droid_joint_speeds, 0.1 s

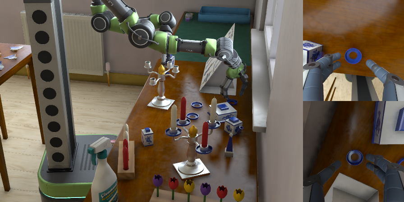R joints 9 34 53 24 -53 142, 723 -283 769, 0 0 -100, -93 -36 0, 59, tips 0 -39 145, 12 37 146, -12 38 146. L joints -17 2 99 40 -96 101, 442 39 770, 0 1 -100, -21 -98 -1, 60, tips 0 39 146, 12 -38 146, -12 -38 147. Torso joints 597. Base. Camera 291 -1853 1578, 4 88 -47, 100 -5 0

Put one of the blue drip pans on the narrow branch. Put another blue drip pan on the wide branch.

[-0.01, 0.06, -0.32, 0.04, 0.22, -0.10, 0.59, 0.000, 0.026, 0.000, 0.000, -0.022, 0.000, 0.000, -0.027, 0.000, -0.02, -0.02, -0.20, -0.05, 0.19, -0.13, 0.59, 0.000, -0.024, 0.000, 0.000, 0.027, 0.000, 0.000, 0.027, 0.000, 0.000, 0.000, 0.000, 0.00]
